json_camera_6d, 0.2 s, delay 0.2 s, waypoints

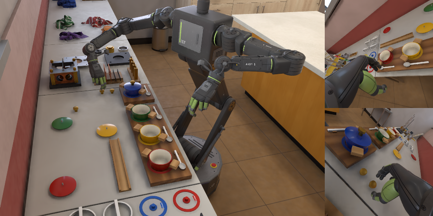R -372 -137 1741, -4 82 56, 52 50 -69, 46, tips 15 16 124, 24 77 125, 7 77 125, -10 40 66, -21 39 60. L 157 10 1256, -4 83 56, 73 -36 58, 52, tips 15 -13 124, 24 -81 126, 6 -80 125, -10 -40 66, -22 -39 60. Base. Camera 936, 4 -83 -56
{"right": {"position": [-0.372, -0.137, 1.741], "rotation": [0.853, -0.267, 0.447, 0.520, 0.498, -0.694], "gripper": 0.046, "thumb": [0.015, 0.016, 0.124], "index": [0.024, 0.077, 0.125], "middle": [0.007, 0.077, 0.125], "ring": [-0.010, 0.040, 0.066], "little": [-0.021, 0.039, 0.060]}, "left": {"position": [0.157, 0.010, 1.256], "rotation": [-0.680, -0.431, 0.593, 0.733, -0.359, 0.578], "gripper": 0.052, "thumb": [0.015, -0.013, 0.124], "index": [0.024, -0.081, 0.126], "middle": [0.006, -0.080, 0.125], "ring": [-0.010, -0.040, 0.066], "little": [-0.022, -0.039, 0.060]}, "base": [0.000, 0.000, 0.000]}

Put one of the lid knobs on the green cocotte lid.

{"right": {"position": [-0.370, -0.111, 1.754], "rotation": [0.854, -0.266, 0.447, 0.519, 0.499, -0.694], "gripper": 0.045, "thumb": [0.015, 0.016, 0.124], "index": [0.024, 0.077, 0.125], "middle": [0.007, 0.077, 0.125], "ring": [-0.009, 0.040, 0.066], "little": [-0.021, 0.039, 0.059]}, "left": {"position": [0.157, 0.010, 1.255], "rotation": [-0.691, -0.429, 0.582, 0.722, -0.367, 0.586], "gripper": 0.053, "thumb": [0.015, -0.013, 0.124], "index": [0.024, -0.082, 0.126], "middle": [0.006, -0.080, 0.125], "ring": [-0.010, -0.040, 0.066], "little": [-0.021, -0.039, 0.060]}, "base": [0.000, 0.000, 0.000]}
